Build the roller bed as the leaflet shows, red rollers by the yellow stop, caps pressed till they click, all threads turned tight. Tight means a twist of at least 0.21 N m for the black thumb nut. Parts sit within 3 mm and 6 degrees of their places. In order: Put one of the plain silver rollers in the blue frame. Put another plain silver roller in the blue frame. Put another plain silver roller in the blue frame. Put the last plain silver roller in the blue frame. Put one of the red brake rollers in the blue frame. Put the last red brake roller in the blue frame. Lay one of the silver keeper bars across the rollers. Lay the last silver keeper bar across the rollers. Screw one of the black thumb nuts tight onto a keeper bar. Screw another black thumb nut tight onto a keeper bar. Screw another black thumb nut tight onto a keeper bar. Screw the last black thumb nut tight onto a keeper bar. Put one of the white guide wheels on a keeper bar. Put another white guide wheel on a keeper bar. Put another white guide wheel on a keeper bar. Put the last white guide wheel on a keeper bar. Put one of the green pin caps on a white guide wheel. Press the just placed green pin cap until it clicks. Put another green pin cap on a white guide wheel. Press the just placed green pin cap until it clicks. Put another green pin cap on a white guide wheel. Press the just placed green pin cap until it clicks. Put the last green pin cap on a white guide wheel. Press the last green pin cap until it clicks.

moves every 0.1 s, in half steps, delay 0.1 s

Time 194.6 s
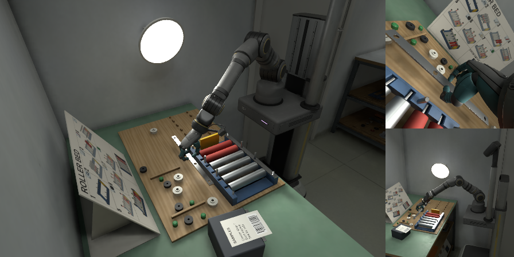C533 R488644416500600500412500453006t515525591i516550592m505537553e555561485

R592462457
R583484463
R560510474
R535526487
R513526494
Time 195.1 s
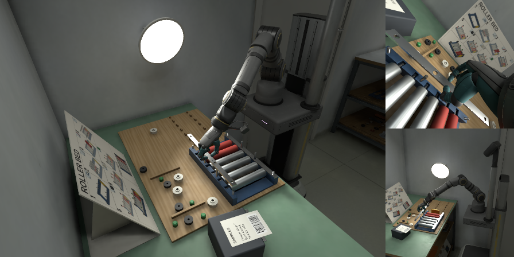C533 R506638408499600500412499452006t515525591i516550592m505537553e564556483

hold
R500504500
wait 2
R499500502
R499502502499500497500
R498508503497500493500
